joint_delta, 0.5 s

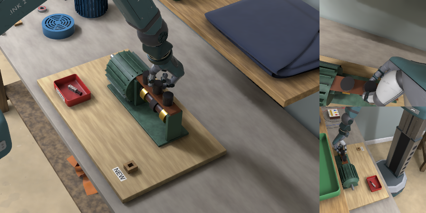R joints 3 64 86 11 40, 655 1 1022, -15 39 -91, 75 -55 -36, 14, tips 15 27 124, 16 67 125, 7 43 67. Torso joints 937. Camera -200 -739 1979, 56 48 -68, 67 -74 3

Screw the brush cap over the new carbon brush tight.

R506487568395679486t503524492i503479493m500501496
